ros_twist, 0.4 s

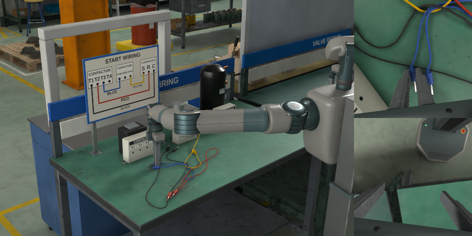R 343 -278 256, 0 0 -100, 0 100 0, 128. L 505 653 17, 0 0 -100, -99 10 0, 14. Base. Camera -1347 1407 1066, 84 -39 -38, -42 -91 0

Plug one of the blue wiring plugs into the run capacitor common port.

right_twist: {linear: {x: 0.000, y: 0.000, z: 0.000}, angular: {x: 0.00, y: 0.00, z: 0.00}}
right_gripper: {position: 0.128}
left_twist: {linear: {x: 0.029, y: -0.078, z: 0.100}, angular: {x: 0.00, y: 0.00, z: -0.33}}
left_gripper: {position: 0.000}
cmd_vel: {linear: {x: 0.000, y: 0.000}, angular: {z: 0.000}}
